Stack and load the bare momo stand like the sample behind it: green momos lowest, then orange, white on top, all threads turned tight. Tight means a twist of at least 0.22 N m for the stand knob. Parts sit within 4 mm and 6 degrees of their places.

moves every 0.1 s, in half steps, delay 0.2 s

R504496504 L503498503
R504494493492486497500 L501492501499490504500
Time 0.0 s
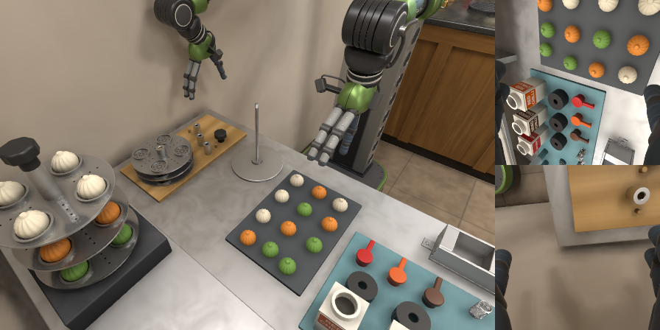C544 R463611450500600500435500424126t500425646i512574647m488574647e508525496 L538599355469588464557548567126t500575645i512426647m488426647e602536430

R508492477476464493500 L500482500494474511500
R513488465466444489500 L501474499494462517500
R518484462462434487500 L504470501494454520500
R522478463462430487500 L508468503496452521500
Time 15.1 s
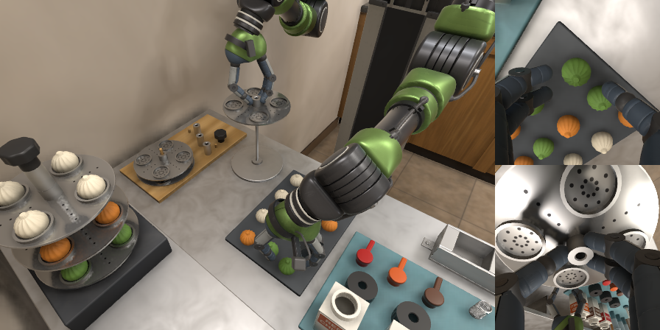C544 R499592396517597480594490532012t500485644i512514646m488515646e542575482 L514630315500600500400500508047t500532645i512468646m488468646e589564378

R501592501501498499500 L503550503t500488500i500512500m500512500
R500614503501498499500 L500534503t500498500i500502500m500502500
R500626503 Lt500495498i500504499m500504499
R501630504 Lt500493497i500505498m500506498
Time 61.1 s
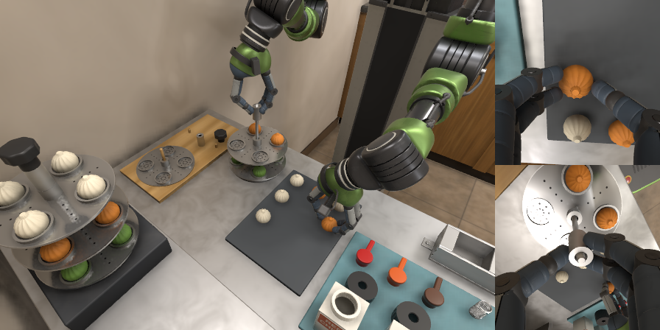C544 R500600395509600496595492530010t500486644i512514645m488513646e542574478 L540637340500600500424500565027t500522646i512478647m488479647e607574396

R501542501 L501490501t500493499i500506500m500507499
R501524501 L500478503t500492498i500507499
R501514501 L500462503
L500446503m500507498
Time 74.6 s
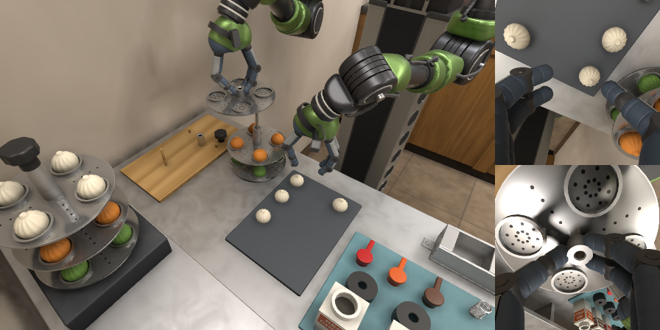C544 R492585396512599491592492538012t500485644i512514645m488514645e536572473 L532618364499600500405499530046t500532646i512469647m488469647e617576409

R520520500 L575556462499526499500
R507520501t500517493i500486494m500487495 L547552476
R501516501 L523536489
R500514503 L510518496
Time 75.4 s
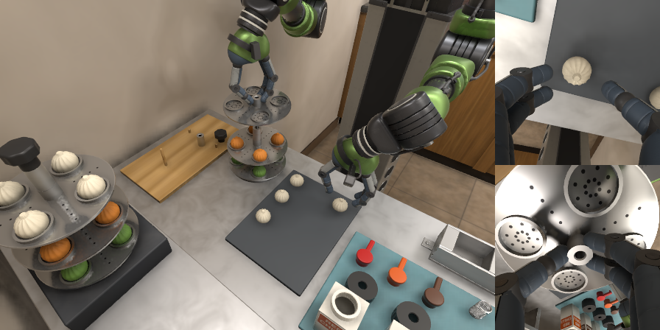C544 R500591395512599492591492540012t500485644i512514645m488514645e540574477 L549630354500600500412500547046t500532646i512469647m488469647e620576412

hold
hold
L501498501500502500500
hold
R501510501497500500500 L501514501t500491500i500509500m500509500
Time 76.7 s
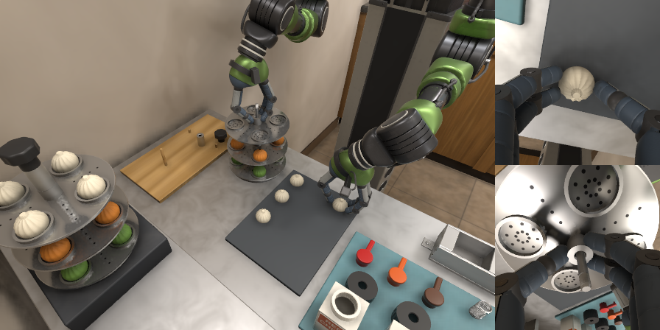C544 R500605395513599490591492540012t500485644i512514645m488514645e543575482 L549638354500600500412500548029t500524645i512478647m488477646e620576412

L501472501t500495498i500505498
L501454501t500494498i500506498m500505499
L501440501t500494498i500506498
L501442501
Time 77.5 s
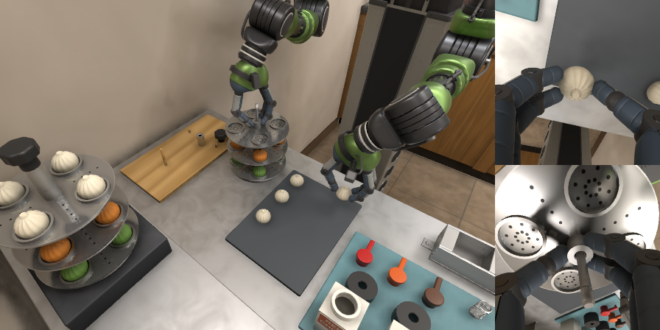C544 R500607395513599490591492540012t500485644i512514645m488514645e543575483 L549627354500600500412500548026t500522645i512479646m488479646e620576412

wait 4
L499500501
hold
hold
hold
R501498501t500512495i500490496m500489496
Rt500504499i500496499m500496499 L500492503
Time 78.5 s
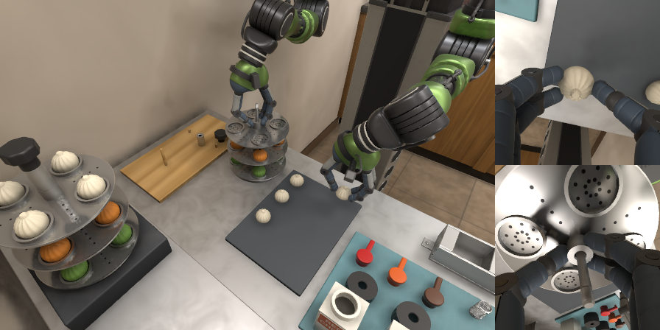C544 R500607395513599490591492540012t500485644i512514645m488514645e543575483 L549627354500600500412500548026t500522645i512479646m488479646e620576412

R501496501t500499500i500501500m500501500 L494466511
R501494501t500498500i500502500m500502500 L485436521
R501494501t500497500i500503500m500503500 L466418543500502500500
R501490501t500496500i500504500m500504500 L448418564500504500500
R499482507t500490500i500510500m500510500 L432430585500506500500
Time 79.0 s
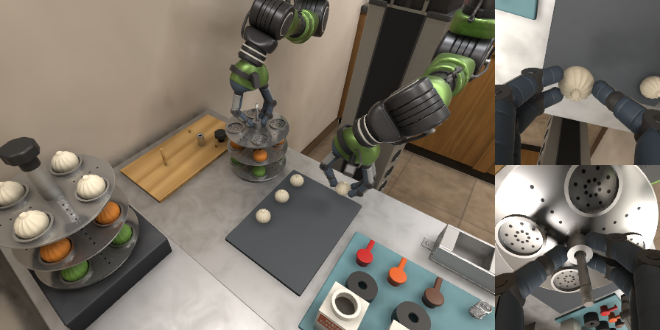C544 R500607395513599490591492540016t500483645i512516646m488516646e543575483 L548622355500600500412500548026t500522645i512479646m488479646e620576412

R493470516t500491501 L424444596500506500500
R473458535m500507501 L418454602501506501500
R451452553i500503501 L417462604501506501500
R421470560500502500500 L416464605501506501500
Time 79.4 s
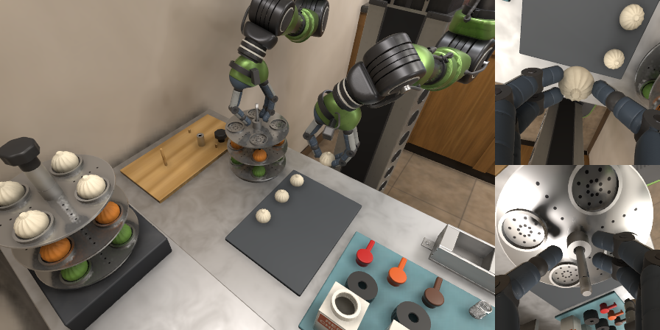C544 R499604396513599490591492540031t500475645i512524646m488523646e543575483 L538610368500600499414501550026t500522645i512479646m488479646e619576411

R400494558501504501500m500501500 L416468605501506501500
R387522551501506501500 L421474599
R384542543503508503500 L430484588501504501500
R390558537503508503500 L452506560
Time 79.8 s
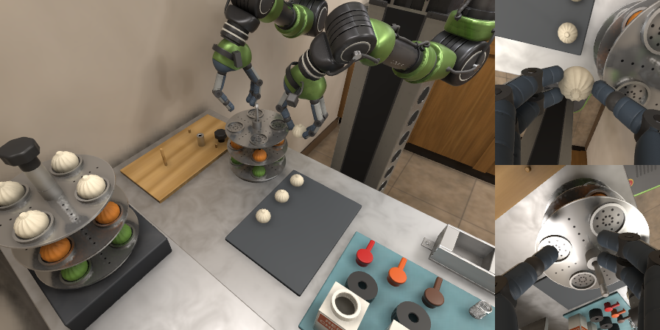C544 R490599404513599490591492540037t500472645i512527647m488527647e541575484 L525604383500600499415501553026t500522645i512479646m488479646e613576409

R397568533503510503500 L477524531
R411582527503510503500 L496528510
R427592523504508504500 L503522503
R452588514
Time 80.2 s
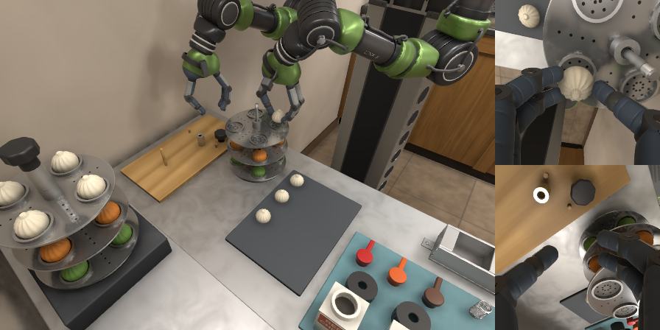C544 R468608412512599491593492535037t500472645i512527647m488527647e536574483 L514604397500600500416500555026t500522645i512479646m488479646e608575408

R473572507501504504500
R490544504
hold
R501506501
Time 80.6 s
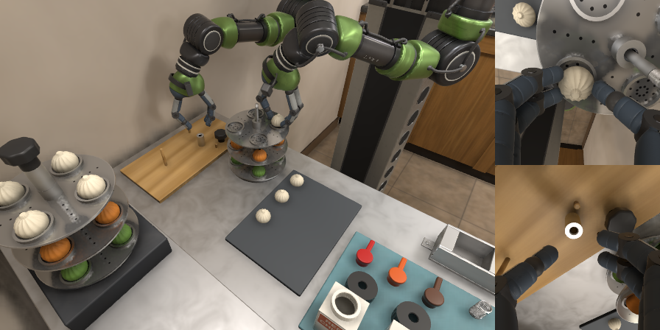C544 R458623415511599493595492531037t500472645i512527647m488527647e533574482 L514607397500600500416500555026t500522645i512479646m488479646e609576409

hold
hold
hold
R504526501t500508500i500491500m500492500 L500496500
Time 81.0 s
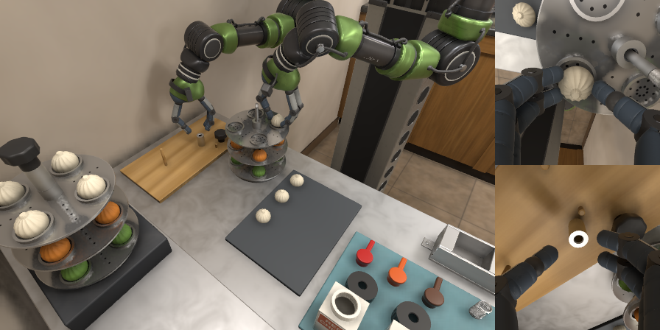C544 R457626415510599492595493531037t500472645i512527647m488527647e533574482 L514607397500600500416500555026t500522645i512479646m488479646e609576409

R504550501t500512500i500487500m500488500 L500492500
R504554501t500512500i500487500m500488500 L503492497
R503536500t500502499i500497499m500498499 L503494494
R503516500t500509497i500492497m500493498 L503502494
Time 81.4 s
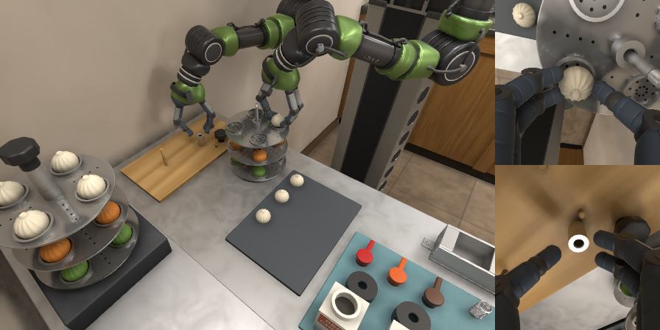C544 R458629415510599492595493531026t500478646i512521647m488522647e534574482 L514606397500600500416500555026t500522645i512479646m488479646e609575409

Rt500503499i500497499m500498499 L501506499
Rt500511497i500491498m500491498 L501508501
Rt500515494i500487495m500488496 L501504504
R501496501503498497500t500517492i500485494m500486495 L503502506
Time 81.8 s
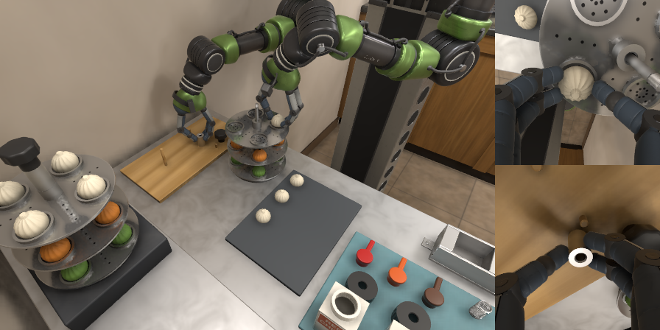C544 R458634415510599492595493531013t500485644i512514646m488515646e534574482 L514606396500600500416500555026t500522645i512479646m488479646e609575408

R500488500506498494500 L501500507
R500468500t500515493m500488495
R500446500t500514494 L500498506
R499426501 L501498504
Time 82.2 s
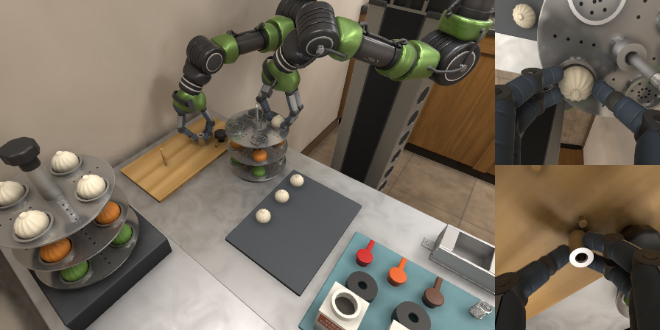C544 R458634415511599494595491531010t500487644i512513646m488514646e533574482 L514607397500600500416500555026t500522645i512479646m488479646e609576409

R497410506
R496402507 L504498499
R494400509t500516493i500485494m500487495 L504496496
R494406506
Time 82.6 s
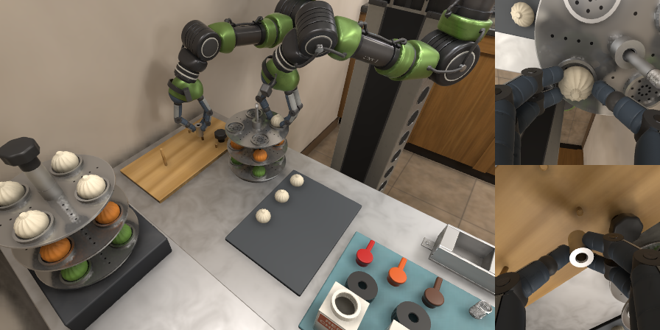C544 R457623415512599495594490531010t500487644i512513646m488514646e532573481 L514607398500600500416500555026t500522645i512479646m488479646e609576409

R494418506
R499444504
R500470503
hold
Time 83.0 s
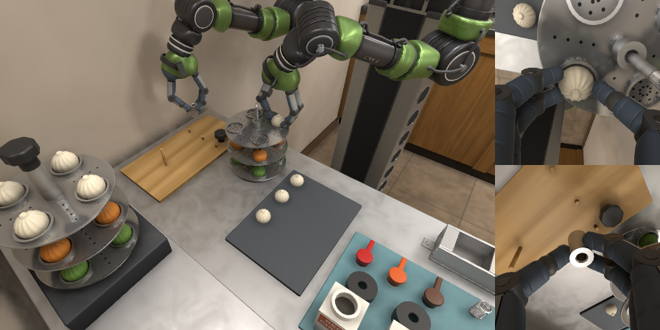C544 R456607416512599495594490531010t500487644i512513646m488514646e529573479 L514607397500600500416500555026t500522645i512479646m488479646e609576409

hold
Lt500494498m500505498
hold
Lt500497499i500503499m500503499
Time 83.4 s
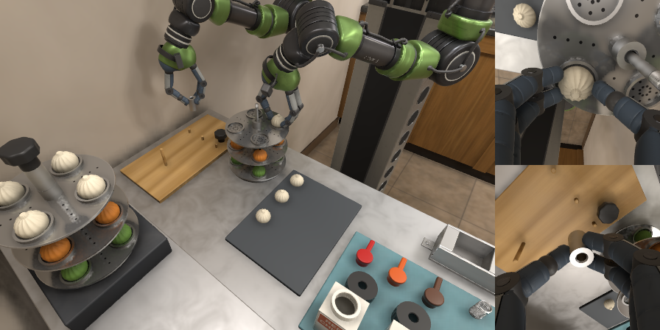C544 R456604417512599495594490531010t500487644i512513646m488514646e529572479 L514607397500600500416500555026t500522645i512479646m488479646e609576409

Lt500499500i500500501m500500501
R513488496 L501496501t500501500i500498500m500498500
R534468486 L501494501t500503500i500497500m500497500
R564450473 L503482500t500504500i500496500m500496500
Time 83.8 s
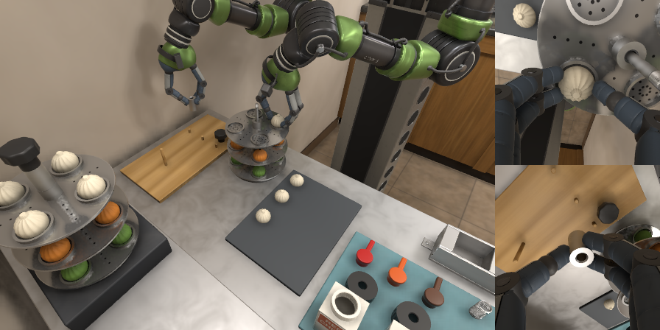C544 R456604417512599495594490531010t500487644i512513646m488514646e529572479 L514607397500600500416500555027t500523645i512478647m488479646e609576409

R588438460t500515494 L503466500t500508500i500492500m500491500
R606436453 L504448482
R613438449 L505438452t500506500
R616440449 L505446415
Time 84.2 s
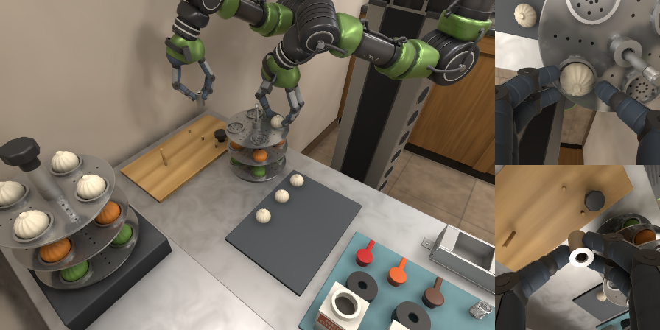C544 R464597413512599495594490531010t500487644i512513646m488514646e531573478 L514604397500600500416500555035t500527645i512474647m488475646e608575408

R616444446 L505468387499498499500
R613452449 L507498374i500499500
R606468453501500499500 L505528373500498500500
R585488463t500514494i500486494m500488495 L505562390500498500500
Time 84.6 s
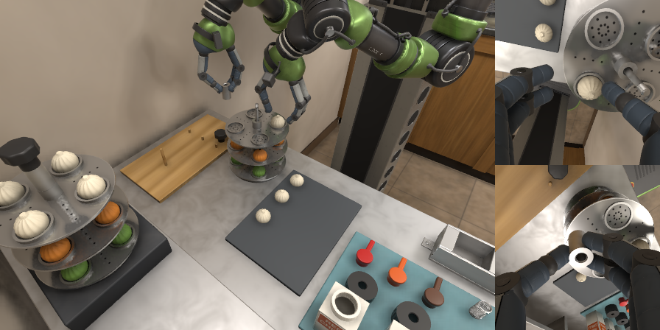C544 R483587403511599495595491531010t500486644i512513646m488514646e535573474 L514595385500600500416500555046t500532645i512469647m488469646e603574405

R556506477 L505594415
R530516490500500500500 L505616446
R513520499 L504628473497498500500
R504518501 L503622489497496500500
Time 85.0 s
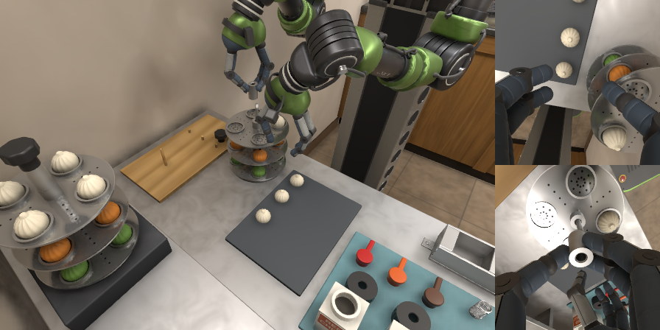C544 R498584396512599496595490531010t500486644i512513646m488514646e538572471 L514604365500600501416500554047t500532645i512469647m488469646e600573399

R500516503 L501602499
R499514501 L501570501
R501512501 L503536503
R501510501
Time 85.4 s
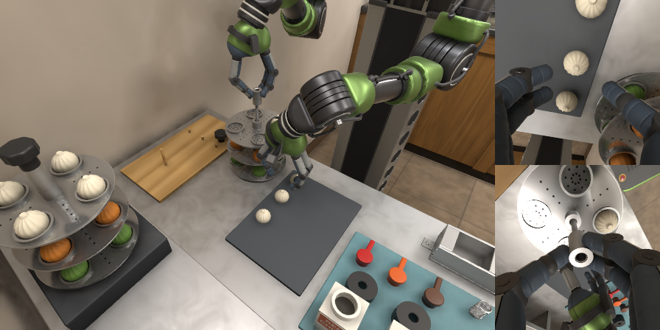C544 R500587395511599495595491531010t500486644i512513646m488514646e539573473 L515625361501600500415500552047t500532645i512469647m488469646e602574400

hold
hold
hold
R501522501499500501500 L500526503t500497501i500505500m500504501
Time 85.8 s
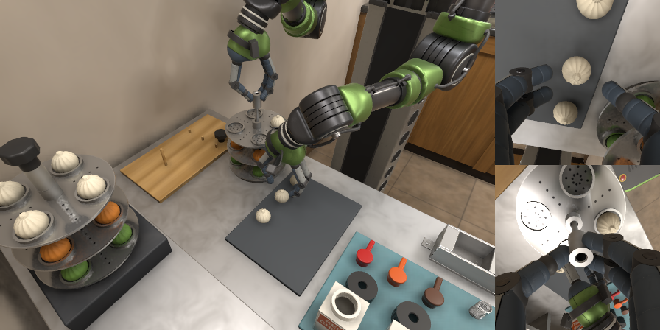C544 R500589395512599496594490531010t500486644i512513646m488514646e539573474 L515630362500600500415500552047t500532645i512469647m488469646e602574400

R503544503497500503500 L501550501t500489501i500512500m500512501
R503552503 L501552501i500512500m500512500
R501544501 L501534501t500498499i500502499m500502499
R501530501 L501516501t500494498i500505498m500505498
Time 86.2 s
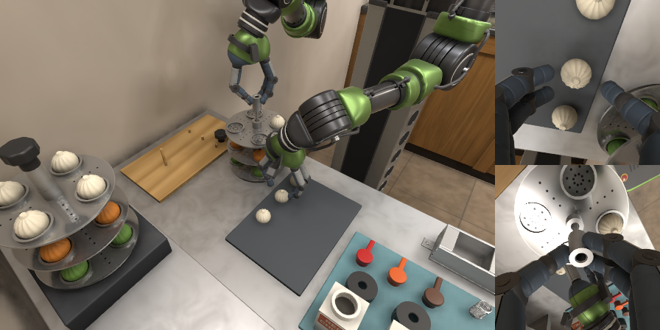C544 R500592395511599495595491531010t500486644i512513646m488514646e540573475 L515633362500600500415500552041t500530646i512472647m488472647e602574400

R501520501 L501506501t500497499i500502499m500502499
L501498501t500493499i500505499m500506499
L501490501t500492498i500507499m500507499
L501478501
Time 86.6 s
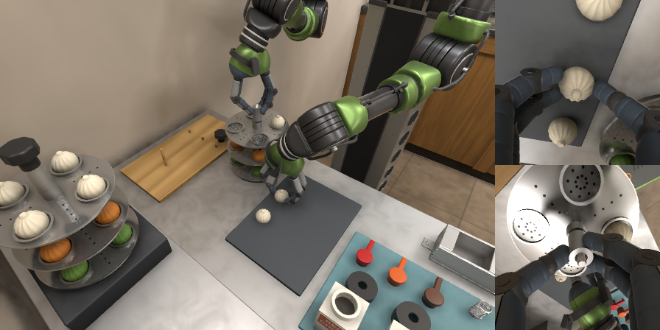C544 R500599395510599494595492531010t500486644i512513646m488514646e541574478 L515638362500600500415500552027t500523645i512479646m488479646e602574400

L501464501t500492498
L501446501
L501438501m500507498
L501450501
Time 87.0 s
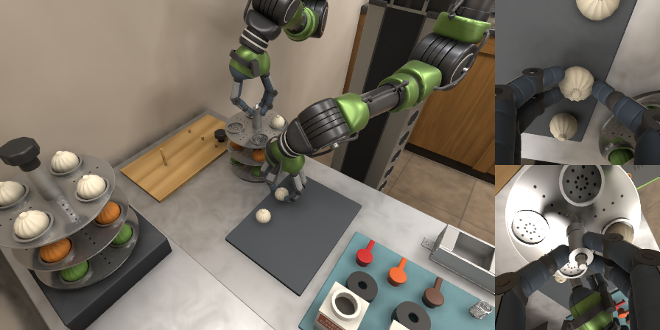C544 R500599395510599494595492531010t500486644i512513646m488514646e542574478 L515635362500600500415500552026t500522645i512480646m488479647e602574400

hold
hold
hold
hold
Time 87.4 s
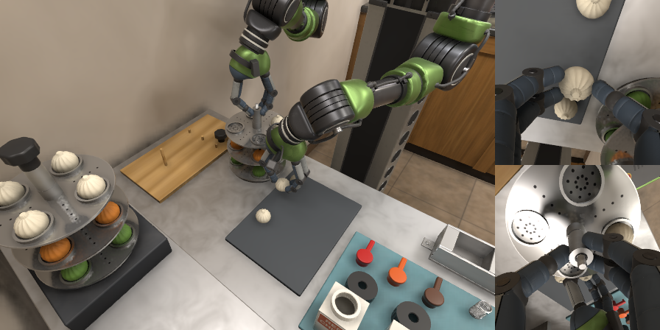C544 R500599395510599494595492531010t500486644i512513646m488514646e542574478 L515627362500600500415500552025t500522645i512480646m488479647e602574400

Rt500507497i500493497m500494498
R501496501t500501500i500499500m500499500
R501494501t500498500i500501500m500502500
R501490501t500498500i500503500m500503500
R500480506t500497500i500504500m500504500
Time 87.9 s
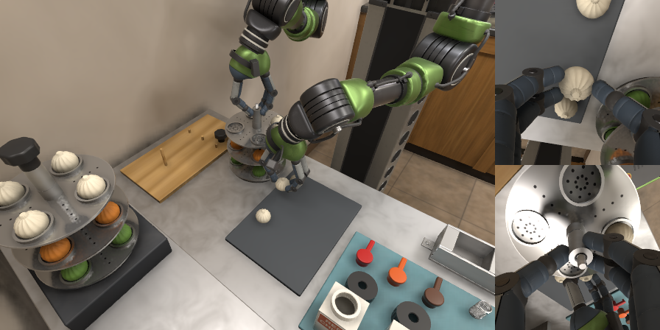C544 R500599395510599494595492531012t500485645i512514646m488514646e542574478 L515627362500600500415500552025t500522645i512480646m488479647e602574400

R497470514t500492500i500510500m500508500
R482462538t500483500i500518500m500516500
R462464561499500501500i500515500
R441490577499500504500t500489500 L500498503
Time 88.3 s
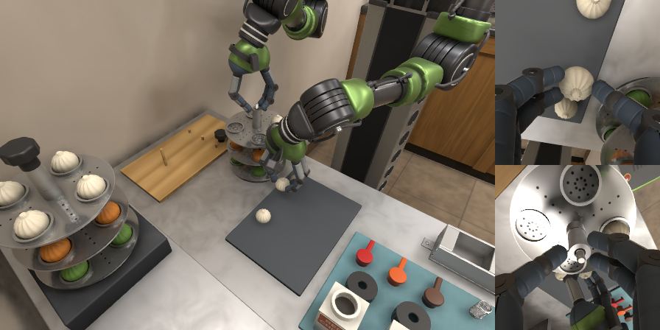C544 R499596397510599494595492531023t500480645i512520646m488520646e541574478 L515627361500600500415500552025t500522645i512480646m488479647e602574400

R425520578497500506500
R420550570497502506500t500498501
R421570560497502506500
R428586550497502506500
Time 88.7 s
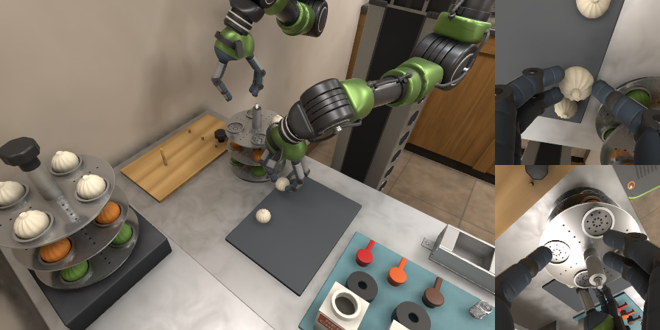C544 R489595409508599493595494531049t500466645i512532646m488532646e542575484 L515627362500600500415500552025t500522645i512480646m488479647e602574400

R437596541497500506500
R451604533497500506500
R465606524497500506500
R480594517497502506500
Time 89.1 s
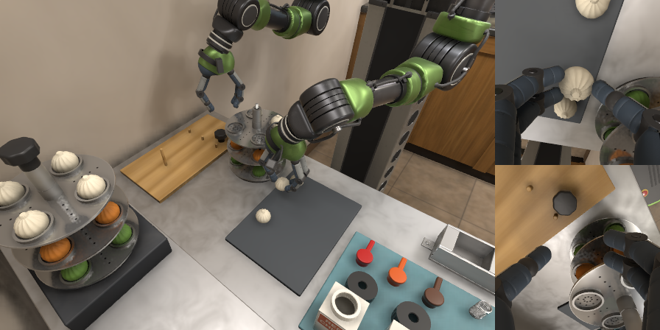C544 R476610417506599491595497531050t500466646i512533646m488533646e544576490 L515627362500600500415500552025t500522645i512480646m488479647e602574400

R490572510
R497542506
hold
hold
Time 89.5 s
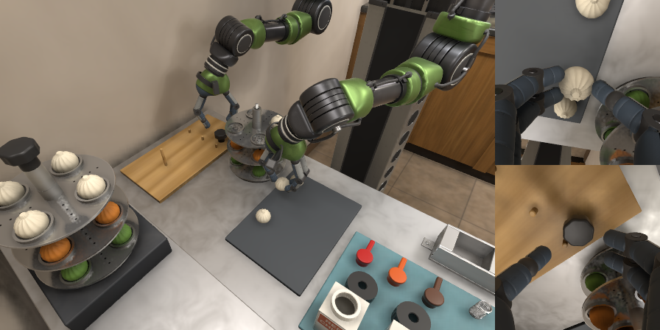C544 R472625419504599490595500530050t500466646i512533646m488533646e546576493 L515627362500600500415500552025t500522645i512480646m488479647e602574400

hold
hold
R503526500t500509500i500492500m500492501
R503548500t500512500i500488500m500489501 L501494501
R504552501t500513500i500488500m500488500 L501468504
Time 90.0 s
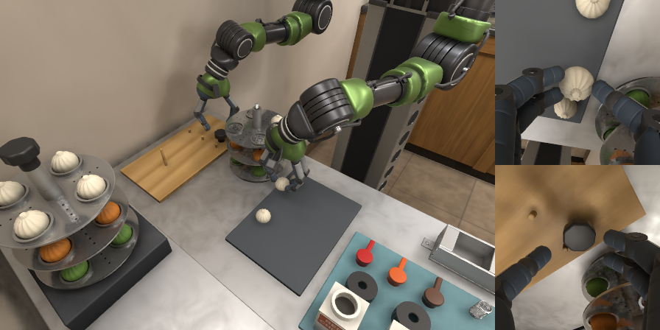C544 R472626419503599490595500530050t500466646i512533646m488533646e546576494 L515627362500600500415500552025t500522645i512480646m488479647e602574400

R504534501t500503499i500498499m500498499 L501436510501498501500
R501516501t500510497i500493498m500493498 L502408527500496500500
Rt500517493i500487496m500488496 L504396547500496500500
Rt500522491i500483495m500483495 L506398568500496500500
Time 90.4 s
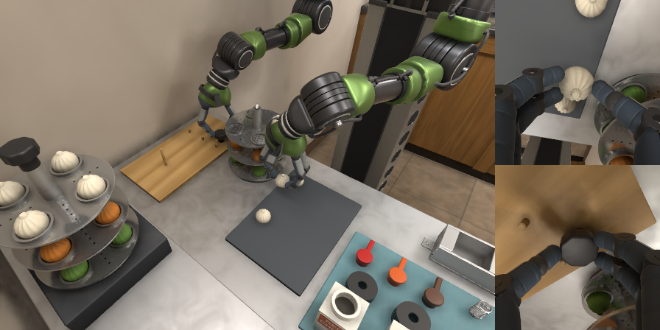C544 R473634419503599490595500530030t500476646i512523647m488523647e547576494 L515622362500600500414500552025t500522645i512480646m488479647e602574400

Rt500520492i500483495 L506408588500496500500
R501498501 L506426605501494499500
R501490501 L503442613
R501470501 L492458619501494499500
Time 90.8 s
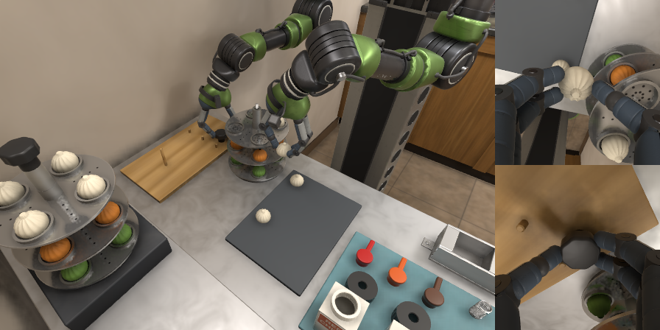C544 R473634419503599490595500530027t500479644i512523646m488523646e547576494 L515605372500600499413500550025t500522645i512480646m488479647e604574403

R499448501 L476472620
R484424501 L455490613501496501500
R466410500 L435506602
R450402499 L423522581
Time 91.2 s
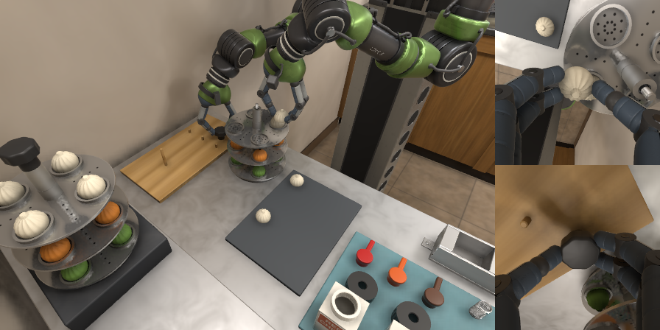C544 R473631419503599490595500530027t500479644i512523646m488523646e547576494 L514597392501600500412501547025t500522645i512480646m488479647e606575407

R442402499 L420532561
R442408499 L442540536
R448418499 L472542517
R466442500 L494534506
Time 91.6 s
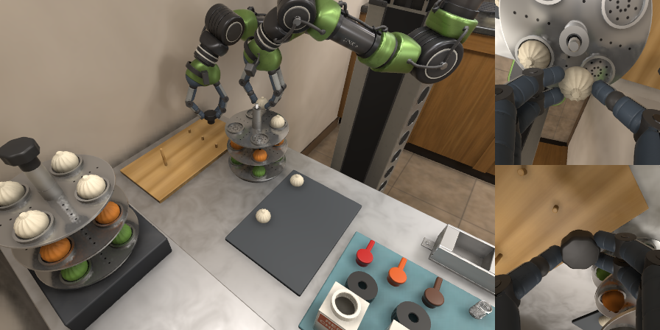C544 R465615419503599490595500530027t500479644i512523646m488523646e542576489 L502600407500600500411500546025t500522645i512480646m488479647e598574409

L504522501
hold
hold
hold
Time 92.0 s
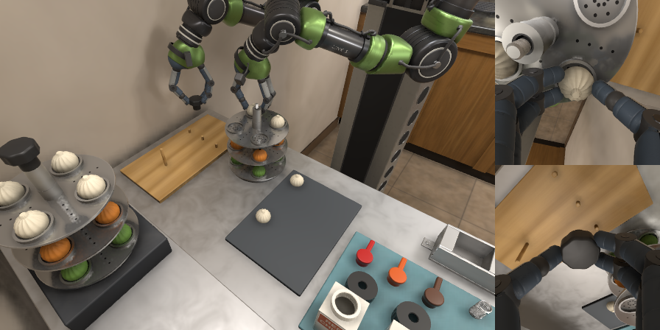C544 R458604419503599490595500530027t500479644i512523646m488523646e536574485 L498606409500600500411500546025t500522645i512480646m488479647e597573409

hold
hold
hold
L503498500
